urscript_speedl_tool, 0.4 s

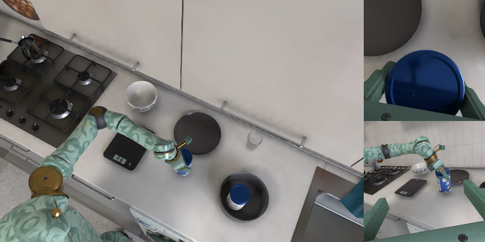R -1 1098 34, -11 11 99, 99 -1 11, 110. L 32 1291 482, 39 91 15, 36 0 -93, 83. Camera 1411, 2 89 46, 100 -2 0

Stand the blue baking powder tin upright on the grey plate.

speedl(in_tool([0.000, 0.000, 0.000, 0.00, 0.00, 0.00]), a=5) # right
rq_move(0) # right
speedl(in_tool([0.011, -0.002, -0.024, 0.00, 0.00, 0.00]), a=5) # left
rq_move(85) # left
